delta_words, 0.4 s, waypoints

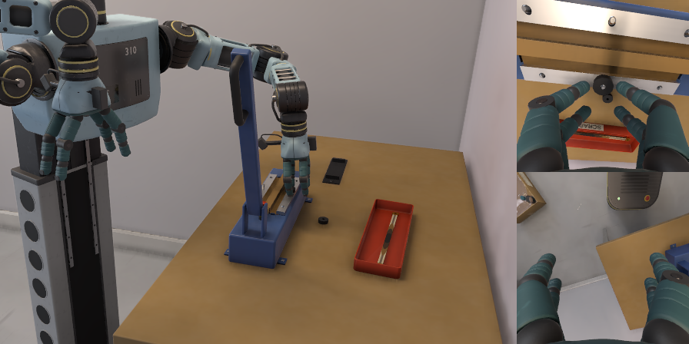R -269 336 854, 0 100 0, 57 0 82, 112, tips 19 -66 131, 19 66 131, -19 66 131, -19 -66 131. L 112 542 1227, 12 99 -2, 15 0 99, 31, tips 19 24 131, 19 -24 131, -19 -24 131, -19 23 131. Base. Camera 640, 1 38 92, 100 -3 0

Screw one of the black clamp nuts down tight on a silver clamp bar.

R right 0 L down 1 tipaway 0 close 11t500494500i500505500m500505500r500495500 B500500500
